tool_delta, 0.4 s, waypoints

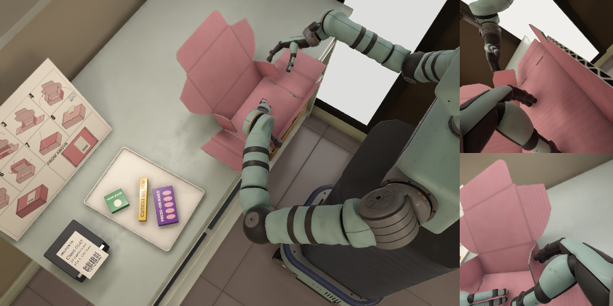R 179 1254 838, -45 38 -81, -69 42 59, 68, tips 13 -2 105, 16 76 106, 4 81 105. L 116 1330 682, -19 98 10, -36 3 -93, 81, tips 13 11 103, 18 -86 105, 3 -90 105. Base. Camera 2162, 2 92 39, 100 -2 0

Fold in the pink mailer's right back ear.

R516513553501500500501t500500500i502503500m500500500 L502501513500500500491t508477504i501512502m500500500 B500500500
